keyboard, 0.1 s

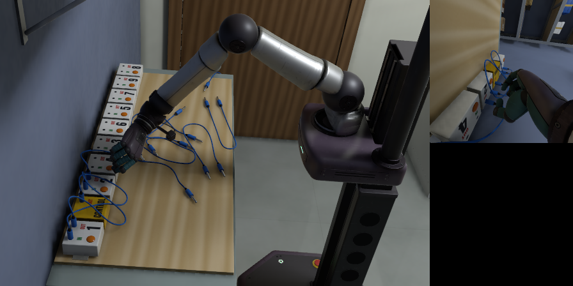R -224 1004 1163, -80 56 -19, 21 -3 -98, 11, tips 18 29 106, 18 65 108, 7 43 74, -10 40 66, -21 39 59. Base. Camera 1111, 5 61 79, 100 -7 0

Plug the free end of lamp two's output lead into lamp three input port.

> d13 r1 e4 l4
